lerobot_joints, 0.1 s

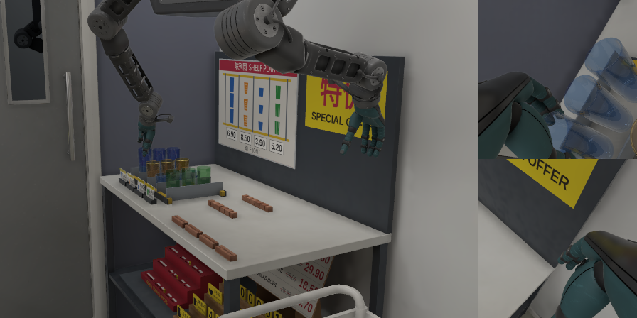R joints -58 2 17 138 32 -54 -11, 194 -284 269, -13 20 -97, 99 -2 -14, 96, tips 15 -12 123, 21 106 124, 4 106 125, -13 107 122. L joints 1 67 -53 70 9 -36 99, 312 673 120, -16 16 -97, -68 -73 -1, 45, tips 16 -15 124, 24 -75 125, 7 -75 125, -10 -43 56. Torso joints 725. Base. Camera -1003 -910 519, 75 63 -20, 65 -76 1
{"right_j1.pos": -58.3, "right_j2.pos": 2.3, "right_j3.pos": 17.0, "right_j4.pos": 137.8, "right_j5.pos": 32.5, "right_j6.pos": -54.3, "right_j7.pos": -10.6, "right_grip.pos": 100, "right_thumb_x.pos": 15.0, "right_thumb_y.pos": -12.0, "right_thumb_z.pos": 123.1, "right_index_x.pos": 21.1, "right_index_y.pos": 105.7, "right_index_z.pos": 124.2, "right_middle_x.pos": 4.0, "right_middle_y.pos": 106.3, "right_middle_z.pos": 125.3, "right_ring_x.pos": -12.5, "right_ring_y.pos": 106.7, "right_ring_z.pos": 121.6, "left_j1.pos": 1.2, "left_j2.pos": 67.3, "left_j3.pos": -52.8, "left_j4.pos": 70.3, "left_j5.pos": 8.7, "left_j6.pos": -36.4, "left_j7.pos": 99.1, "left_grip.pos": 47, "left_thumb_x.pos": 15.6, "left_thumb_y.pos": -15.0, "left_thumb_z.pos": 124.5, "left_index_x.pos": 24.0, "left_index_y.pos": -75.1, "left_index_z.pos": 125.3, "left_middle_x.pos": 6.6, "left_middle_y.pos": -75.0, "left_middle_z.pos": 125.0, "left_ring_x.pos": -10.2, "left_ring_y.pos": -42.6, "left_ring_z.pos": 56.2, "t1.pos": 725.3, "forward.pos": 0.0, "left.pos": 0.0, "turn_left.pos": 0.0}

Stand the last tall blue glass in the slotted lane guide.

{"right_j1.pos": -58.3, "right_j2.pos": 2.3, "right_j3.pos": 17.0, "right_j4.pos": 137.8, "right_j5.pos": 32.5, "right_j6.pos": -54.3, "right_j7.pos": -10.6, "right_grip.pos": 100, "right_thumb_x.pos": 14.9, "right_thumb_y.pos": -12.0, "right_thumb_z.pos": 123.1, "right_index_x.pos": 21.1, "right_index_y.pos": 105.6, "right_index_z.pos": 124.2, "right_middle_x.pos": 3.9, "right_middle_y.pos": 106.3, "right_middle_z.pos": 125.3, "right_ring_x.pos": -12.6, "right_ring_y.pos": 106.7, "right_ring_z.pos": 121.6, "left_j1.pos": 1.3, "left_j2.pos": 66.8, "left_j3.pos": -52.8, "left_j4.pos": 69.9, "left_j5.pos": 8.4, "left_j6.pos": -36.4, "left_j7.pos": 99.0, "left_grip.pos": 32, "left_thumb_x.pos": 16.2, "left_thumb_y.pos": -33.8, "left_thumb_z.pos": 121.6, "left_index_x.pos": 22.8, "left_index_y.pos": -64.8, "left_index_z.pos": 123.4, "left_middle_x.pos": 6.4, "left_middle_y.pos": -65.8, "left_middle_z.pos": 122.5, "left_ring_x.pos": -10.2, "left_ring_y.pos": -42.7, "left_ring_z.pos": 56.1, "t1.pos": 725.3, "forward.pos": 0.1, "left.pos": 0.2, "turn_left.pos": 0.0}
